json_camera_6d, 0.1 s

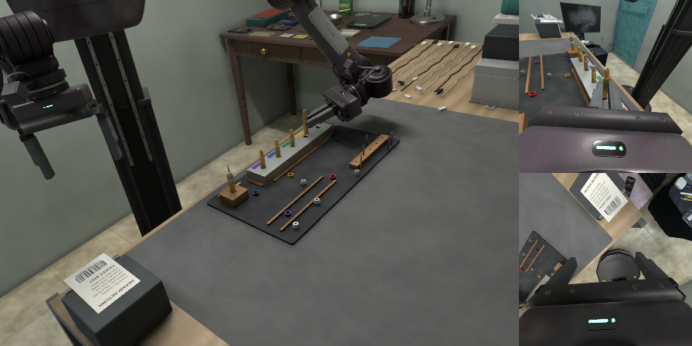R -303 -19 695, 24 88 42, -96 27 -1, 110. L 128 -132 1039, -86 50 -5, -33 -48 81, 9. Base. Camera 539, -13 -83 -54
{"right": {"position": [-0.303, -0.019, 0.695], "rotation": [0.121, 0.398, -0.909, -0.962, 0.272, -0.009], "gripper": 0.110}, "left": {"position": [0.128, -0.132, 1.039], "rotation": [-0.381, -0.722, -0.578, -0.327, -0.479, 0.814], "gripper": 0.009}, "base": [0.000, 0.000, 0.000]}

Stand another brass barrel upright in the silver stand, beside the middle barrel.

{"right": {"position": [-0.303, -0.019, 0.695], "rotation": [0.121, 0.399, -0.909, -0.962, 0.272, -0.009], "gripper": 0.110}, "left": {"position": [0.127, -0.131, 1.038], "rotation": [-0.382, -0.721, -0.578, -0.328, -0.479, 0.814], "gripper": 0.000}, "base": [0.000, 0.000, 0.000]}
